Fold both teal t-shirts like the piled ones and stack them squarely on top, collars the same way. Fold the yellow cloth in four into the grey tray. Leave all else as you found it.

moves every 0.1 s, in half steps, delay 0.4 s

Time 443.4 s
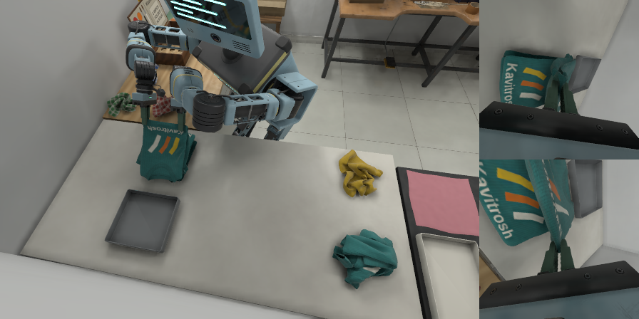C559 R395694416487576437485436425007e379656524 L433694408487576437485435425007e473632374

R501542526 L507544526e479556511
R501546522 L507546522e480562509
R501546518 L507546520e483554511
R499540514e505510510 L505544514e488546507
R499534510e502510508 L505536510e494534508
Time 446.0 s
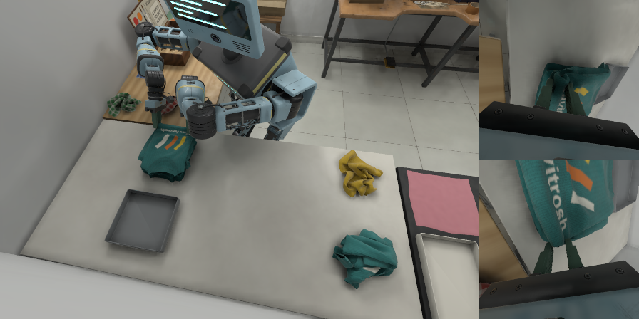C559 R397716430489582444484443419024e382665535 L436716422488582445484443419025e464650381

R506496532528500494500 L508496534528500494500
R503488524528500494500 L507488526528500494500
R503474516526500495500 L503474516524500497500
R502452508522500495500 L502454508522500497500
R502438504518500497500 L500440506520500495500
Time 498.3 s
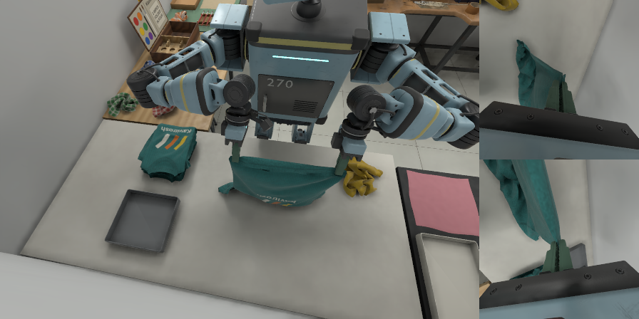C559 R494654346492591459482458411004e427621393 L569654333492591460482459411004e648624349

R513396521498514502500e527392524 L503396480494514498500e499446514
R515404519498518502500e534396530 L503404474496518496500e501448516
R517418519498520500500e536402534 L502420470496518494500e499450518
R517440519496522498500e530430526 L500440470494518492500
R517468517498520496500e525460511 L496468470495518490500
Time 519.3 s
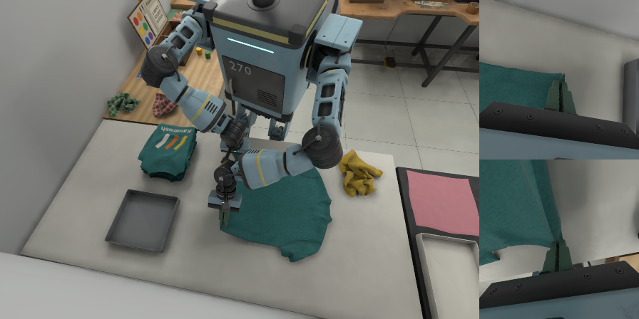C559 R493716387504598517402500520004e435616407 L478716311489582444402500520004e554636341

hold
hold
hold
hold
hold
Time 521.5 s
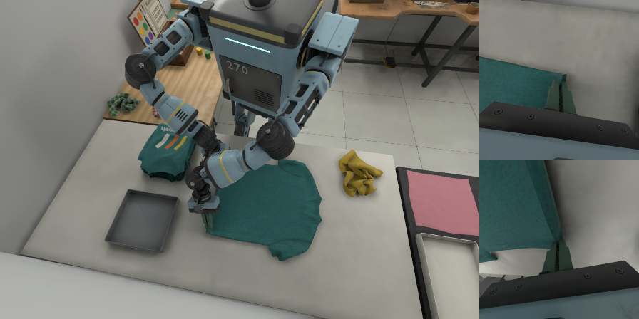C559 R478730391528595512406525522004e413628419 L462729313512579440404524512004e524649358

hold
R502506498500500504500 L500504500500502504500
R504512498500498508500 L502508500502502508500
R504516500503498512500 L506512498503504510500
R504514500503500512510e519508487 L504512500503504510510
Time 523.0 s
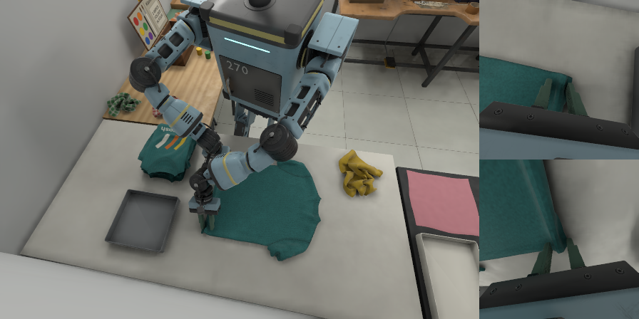C559 R476733391516598515403513521035e416630416 L460732314501581441402513516035e527650356

R492500502 L492502500
R494498500500498502500 L494498500500500502500
R498484500 L496484504502500502500
R500466500500500504500 L500466504502500504500
R502446500500500506500 L504446504500502504500e524458469
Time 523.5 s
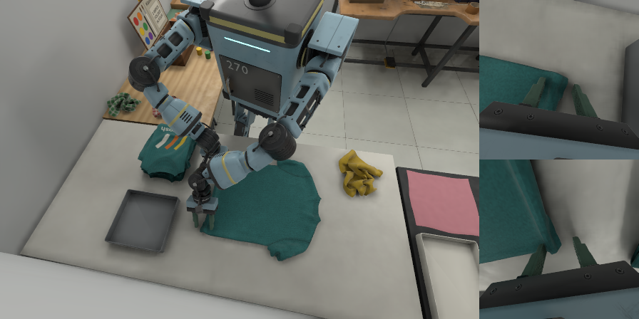C559 R472733392513598515403509521052e416630417 L457732314497581442402509517052e526650357

R506432500500500506500 L508434508500502504500e528448466
R510428497500500506500 L513428509504502504500
R514428493496500504500 L517430509508500504500
R518432491492500506500 L525434511512500503500
R519432485488500507500 L531436512514502501500
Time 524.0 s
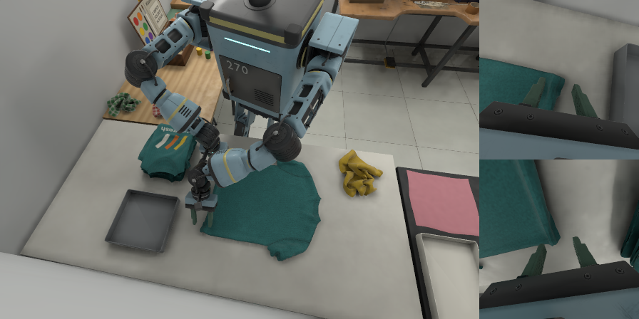C559 R472725392509598515402506520052e415624417 L457724315494582442402506518052e528646354

R523438483486500507500 L535442510516502501500
R521448485486500505500 L533452510516500499500
R517462487488500505500 L529464508514500499500
R511474489490500503500e516468499 L518476507510500499500
R508488496e512482497 L510488503506500500500
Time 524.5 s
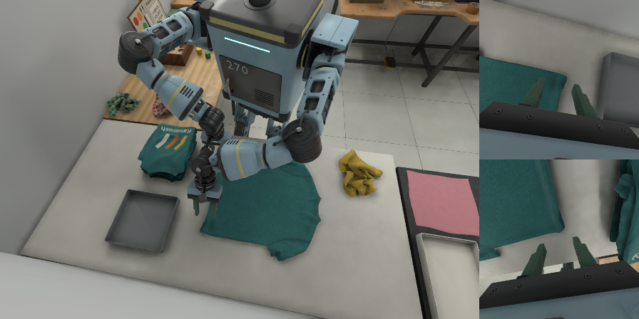C559 R476706389503600508402502520052e417610417 L463705318491586450402501520052e540633345

R502496498e504496500
Re500502500
hold
hold
hold
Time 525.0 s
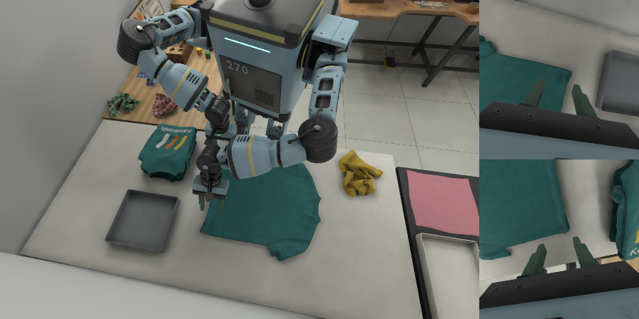C559 R480698387500600500402500520052e421601416 L469698320491591459402500520052e548627342

R496510492498500502500 L496510506506500498500
R489524483496500502500 L491524515512500497500
R485540475496500500500 L487538521518500497500
R480550469494500500500 L485548523522500497500
R480556471494500502500 L485554523522500497500
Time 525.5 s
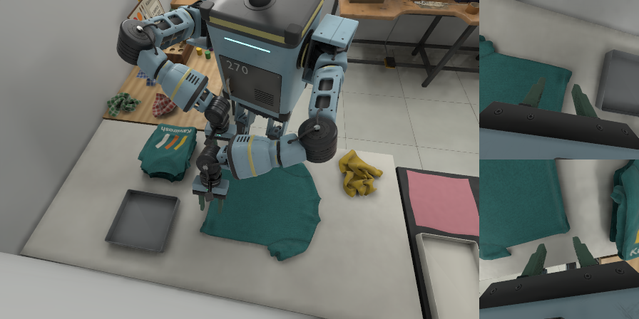C559 R479698386500600500402500520052e421601416 L468698320491591459402500520052e548627342

R485556475494500502500 L487554521518500497500e473528514
R487556481 L489554517514500497500
R489556485496500500500 L493556512510500497500
R493558490 L494560508506500500500
R498558496e504550494 L498558502504500500500
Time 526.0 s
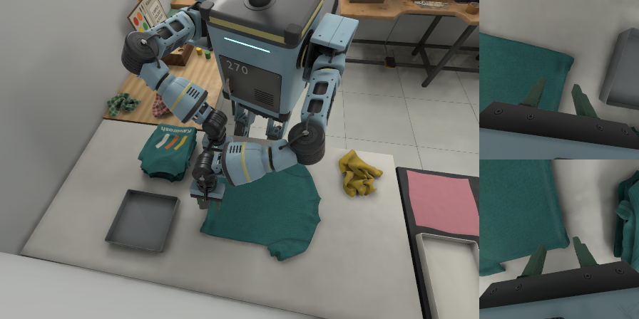C559 R475711379499600496402500520052e421609414 L465710326495597476402500520052e543634344

R500554500e496558500 L500552500
R498548500e496550502 L500546500
R498536498e500536502 L498534500
R500526500e498530504 L502526500
R502512502 L502514500
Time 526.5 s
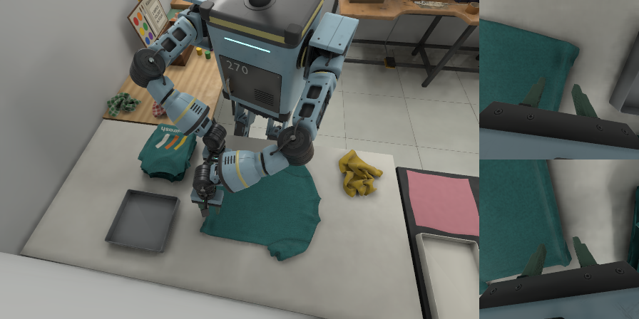C559 R473726377499600494402500520052e423620412 L464726328497599484402500520052e538643348

R500504500
hold
hold
R500500500500500500493 L500500500498500500493
hold
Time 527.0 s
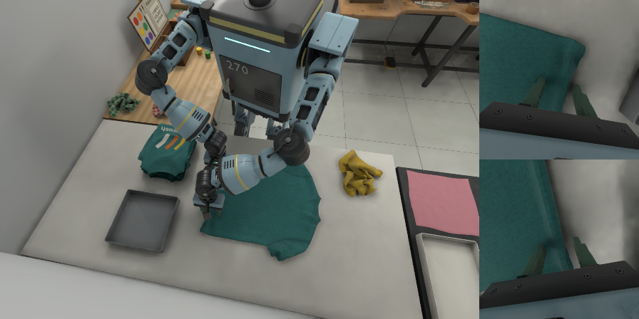C559 R473733376499600493402500520052e422630413 L464733328497599484402500520052e536648351

hold
hold
R500500500500500500486 L500500500502500500486
hold
L500500500500500500500
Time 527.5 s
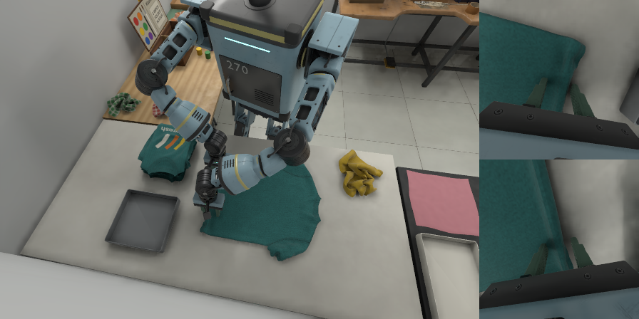C559 R473734376499600493402500520045e422630413 L464733329497598483402500520045e536648351

hold
hold
R500500500500500500485 L500500500500500500485
hold
hold
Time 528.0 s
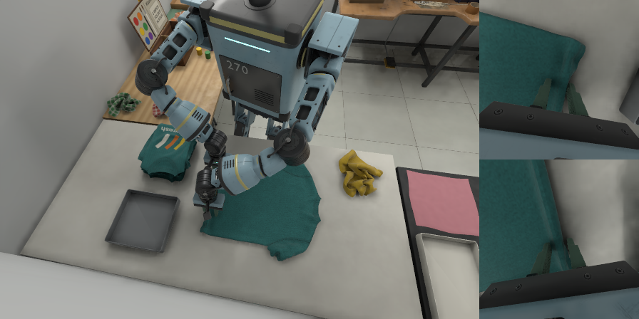C559 R473734376499600493402500520031e422630413 L464733329497599483402500520031e536648351

hold
R500500500500500500492 L500500500500500500492
hold
R500500500500500500497 L500500500500500500497
hold
hold
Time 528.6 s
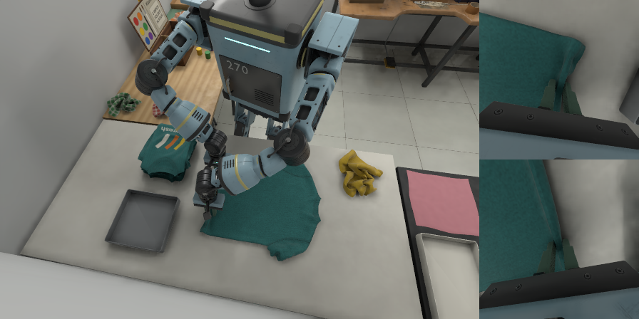C559 R473734376499600493402500520016e422630413 L464733329497599483402500520016e536648351

hold
R500500500500500502500
R500496500500500506500 L500498498500500506500
R500494500503500514500 L500494498503500514500
R502490500505500522500 L502490500505502522500
R502486500505502526500 L502488502506502528500
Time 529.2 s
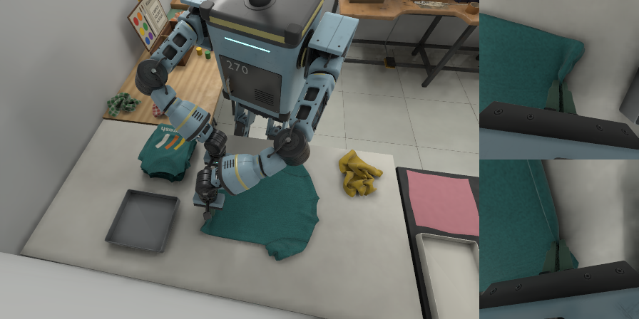C559 R473734376499600493402500520004e422630413 L464733329497599483402500520004e536648351

R502486500506502530500e545500481 L502486500506502530500
R500486500506500530500e543516486 L500486500506504530500
R502486502506502530500e539522488 L500486502506504530500
R500486500506502530500e539524490 L500484500506502530500
R502490502506500528500e538530492 L502488500506502528500
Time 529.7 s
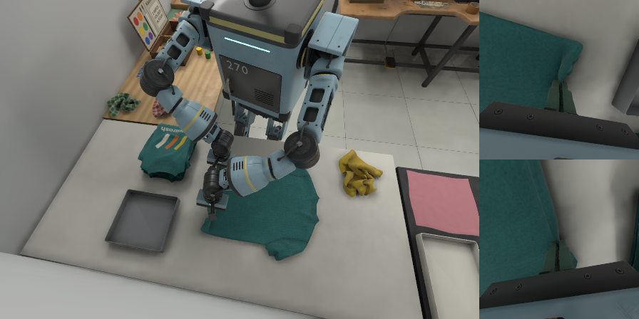C559 R473732376485599496403486520004e429628409 L464731328482597486403485521004e545648347

R502488500505500524500e532528496 L500486498503502524500
R500492500503502518500e524524499 L500492502503502518500
R498496500503502512500e516518499 L500496502503502512500
R500498500502500506500
L500500500500500502500
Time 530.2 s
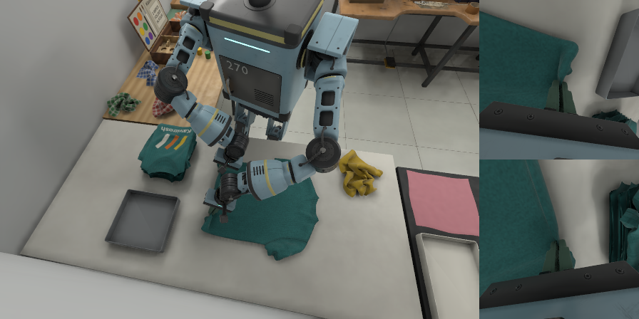C559 R474728376459591501411459519004e440634406 L464727328457590492411459522004e560650344

hold
hold
hold
hold
hold
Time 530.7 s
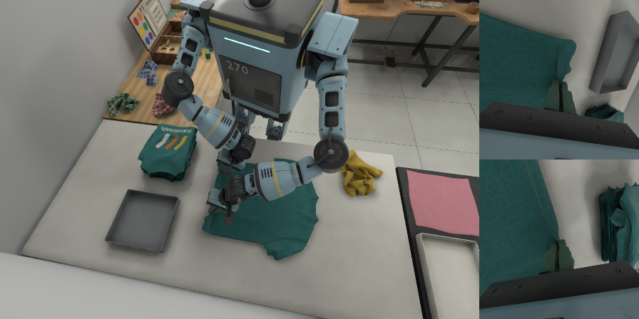C559 R474727376450587504415450519004e444638406 L464726328448585494416450522004e564651344

R502504500e500510502 L502504498
R504508500500500502500e500520504 L504508498
R508514500e504526504 L508514500
R512518499500500500500e506526504 L512518497
R514520497498500494500e504520506 L514520497500500496500
R514522497497500490500 L516520495497498490500
R510520497497498482500 L512518497497498482500
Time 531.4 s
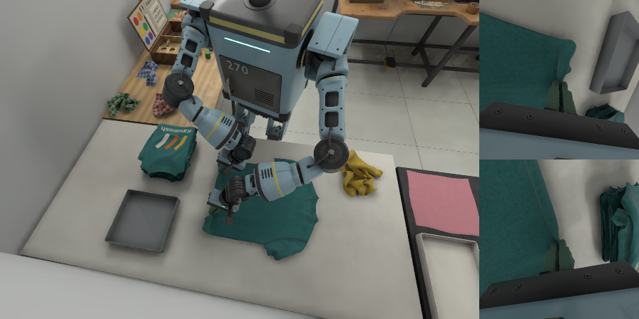C559 R474728376450586504415450519004e443640406 L465727328448585494416450522004e564652344

R508520500497498476500 L508520500497498476500
R502512498495500474500 L502512500495498474500
R500510500494500472500 L500512500494498472500
R498512500494498470500 L498514500494498468500
R496512500494498468500 L496514500494496468500e432488508
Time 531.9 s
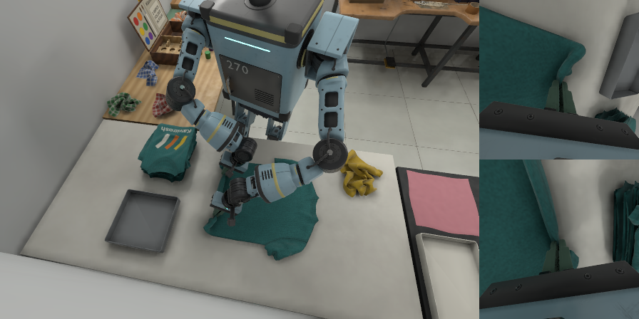C559 R478733376456590502412457519004e443645408 L468732327455589492412457522004e563653345

R494512500494498468500 L496512500494496468500
R492510500494498472500 L496512500496498470500
R490510501497500478500 L494512500497498478500
R492508500497500484510 L494512500497498484510
R494506500497500490503 L496510500500500492503
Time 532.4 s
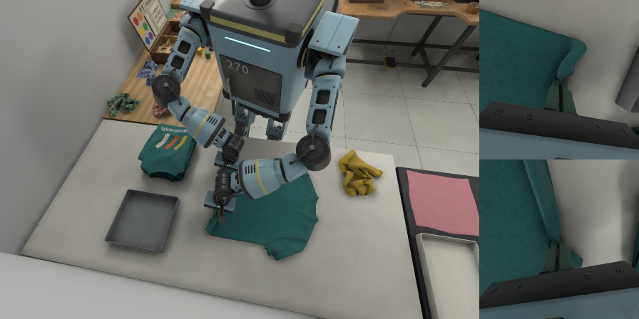C559 R478735376480598497404481520004e429645413 L468734328478597486404482521004e550649346

R492506500500500496506 L494510500500500496506
R490504501 L492508500500500500500
R488504503502500502515 L490508501500500500509
R486504503 L488508503
R486504503500500500510 L486506503500500500510
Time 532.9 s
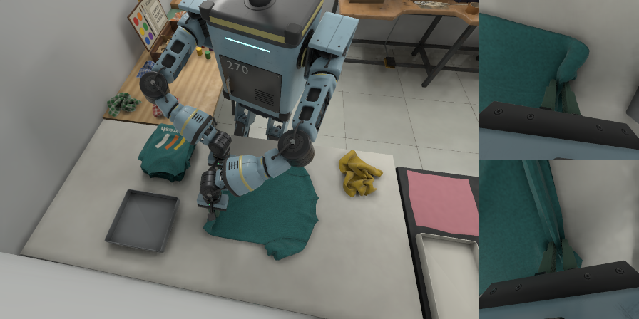C559 R477735376499600493402500520014e419646418 L467734328496598483402500520014e539649349

R484504503 L486506503
R484504503500500502508 L486506503502500500508
R484504503 L486506505
R484504503500500500504 L486504503500500502504
R482504505 L484504503
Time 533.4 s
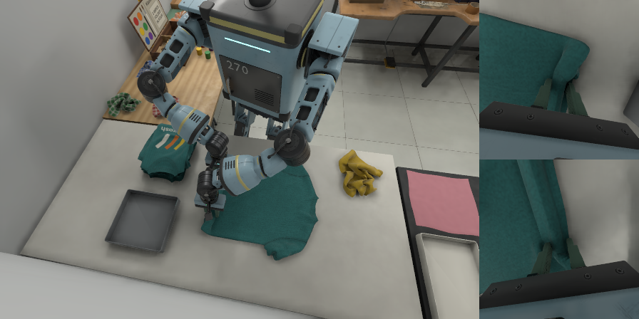C559 R474735376499600493402501520033e417646419 L464735328497598483402500520033e536649351

R482502505 L482504503
R482500503502500502500 L482502505
R484500503 L486500505
R488500501 L488500503
R492498500 L492500500
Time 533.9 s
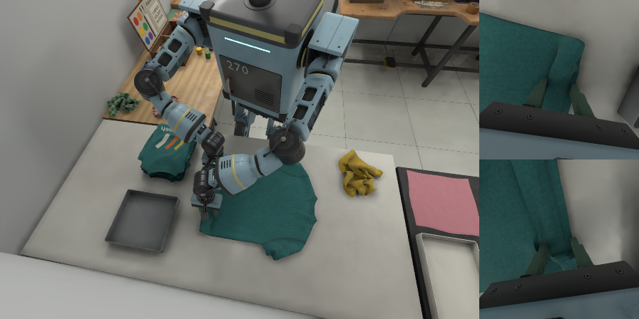C559 R471735377499600493402501520045e414646421 L461735329497598483402500520045e532650353

hold
hold
hold
hold
R500502502
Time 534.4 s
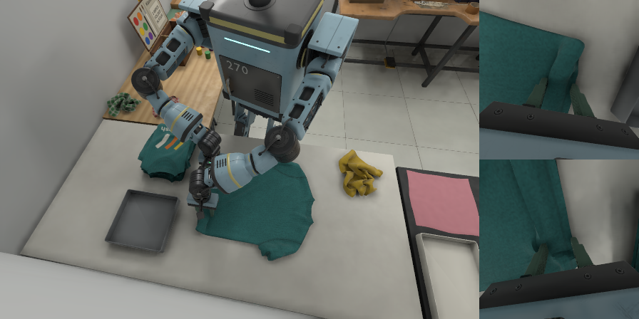C559 R467735378499600493402500520045e412645423 L457734329496598483402500520045e529650355

hold
hold
R502502500
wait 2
R500498500 L498498500
R498486500 L498486502
R498470500 L496470502
R498452502 L498452500
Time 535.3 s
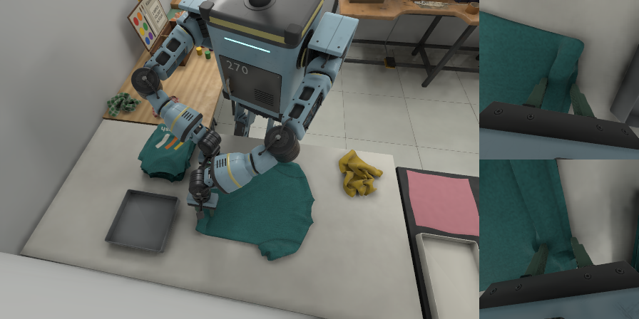C559 R467735378499600493402500520045e412645423 L457734330496598483402500520045e529650355

R502440502e488460499 L504440498
R510436501502500500500e494456494 L512436497498500500500
R518436501504500500500 L520438495496500500500e529456474
R526438503504500498500 L528440492496500500500e535456474
R530440504506500498500 L534442492496500500500e543458474
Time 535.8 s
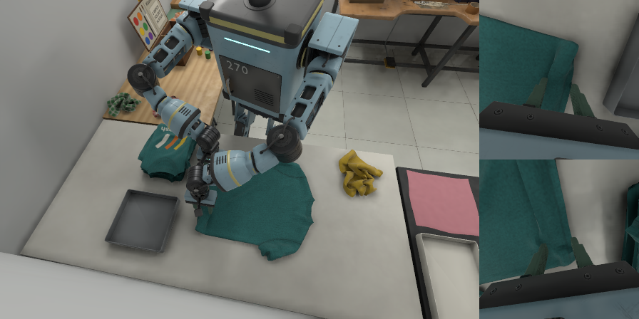C559 R467727378499600493402500520045e410641423 L457726330496598483402500520045e530647353

R532448506506500500500 L538450492494500500500
R534454502506500500500 L537456490494500500500
R530464502506500500500 L531466490494500500500
R520476501 L524478493
R510490501502500498500 L512492497
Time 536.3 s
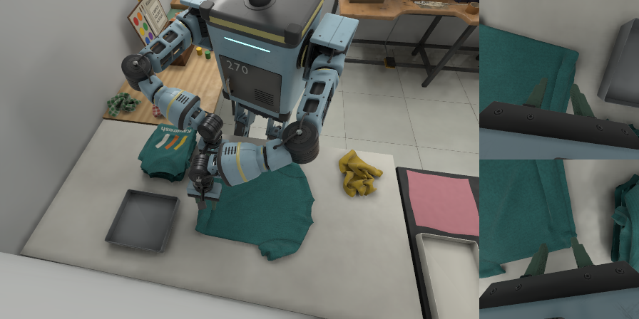C559 R473710379500600497402500520045e410631421 L463710328495598479402500520045e539635346

L502496500500500500500
hold
L500500500
R500502498500500500503 L500502500
R495510490498500502500 L496510500502500500500
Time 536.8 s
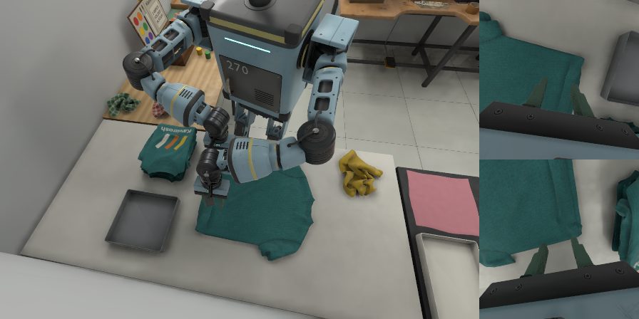C559 R478703379500600500402500520045e414627418 L470703326495597475402500520045e548630342

R491522480496500502503 L488522501506500500500
R486534471496500500500 L482534503508500498500
R484544465496500500500 L478544503510500497497
R484550465494500500500 L478550505510500497500
R486552471494500500503 L482550503508500500500
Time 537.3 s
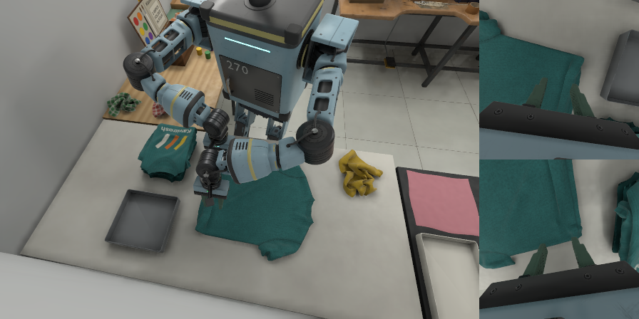C559 R478705378499600499402500520051e414628418 L469704326495597476402500520045e547631342

R489552477494500502500 L486550501506500500500
R491554480 L490552501504500500500
R495556488 L492554502
R498554494498500500500 L496554500502500500500
R498550498 L498550500e485524515
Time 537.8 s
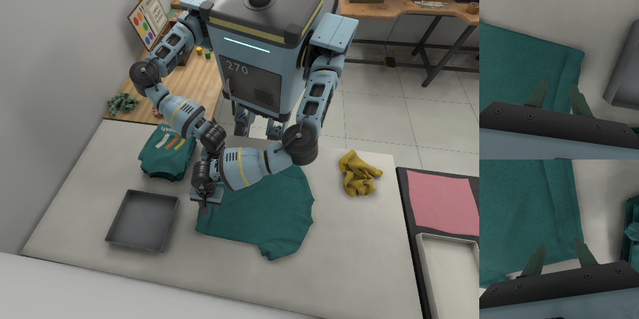C559 R474717369499600495402500520054e416635417 L464717327497599484402500520042e540639346

R500544498 L500544500e487518513
R500534500 L500534500
R500524502 L502526500
R500512500 L500512498
hold
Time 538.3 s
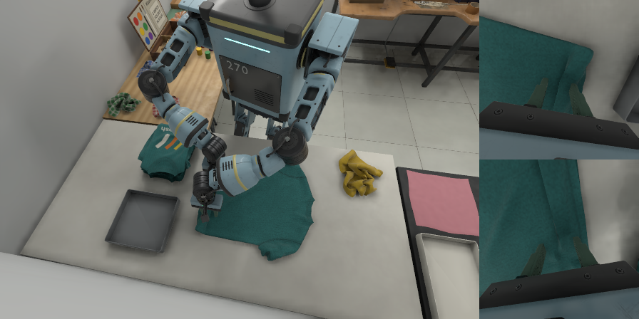C559 R473732367498600493402500520054e420644417 L463731327497599487402500520042e535647351

hold
hold
R498504500500500500503 L498504500500500500504
R496504500500500500508 L496504500500500500511
R494504500 L494504500
R492504500500500502506 L494504500500500500507
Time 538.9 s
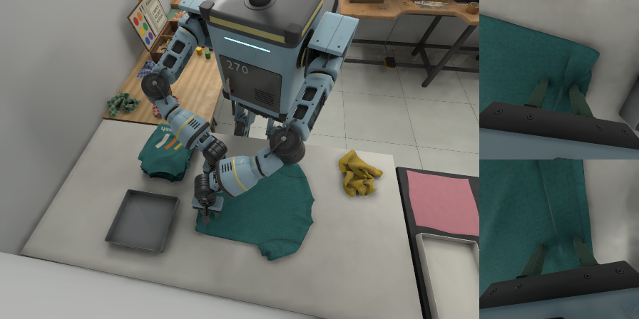C559 R473735367499600493402500520054e421647417 L463735327497599487402500520042e533650353

R492504502 L492504500
R492504502500500502505 L492504502500500502507
R490504503 L490504503
R492504500502500500504 L492504502500500500505
R492504500 L492504502
